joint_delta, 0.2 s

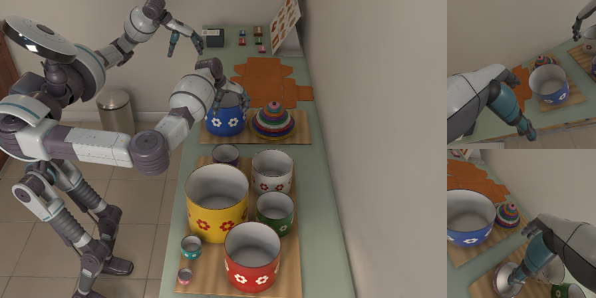R joints 112 6 -82 90 69 -76 47, 674 281 279, -9 -5 -99, 78 62 -10, 110, tips 21 -7 153, 30 123 155, 6 123 154. L joints 1 65 64 135 71 -109 37, 404 555 369, 0 1 -100, -92 -38 0, 119, tips 21 14 152, 30 -130 154, 6 -130 154. Torso joints 492. Base. Camera 1020 -1175 1373, -19 73 -66, 97 23 -2

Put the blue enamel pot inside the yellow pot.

R500501500503499500502499t500501500i500500500m500499500 L500500501501501498501500 B498533524
